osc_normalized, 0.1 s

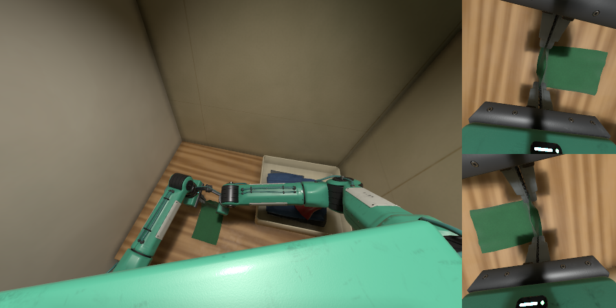R 454 -15 79, 24 18 -95, 91 -40 15, 2. L 489 72 81, 3 -28 -96, -91 38 -14, 3. Base. Head -9 52. Camera 130 -12 880, 61 -9 -79, -15 -99 0

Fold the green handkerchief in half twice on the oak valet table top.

[-0.038, 0.014, 0.020, -0.011, -0.020, 0.000, 0.93, -0.036, 0.014, 0.016, -0.010, -0.020, 0.000, 0.92, 0.000, 0.000, 0.000, 0.000, 0.000]
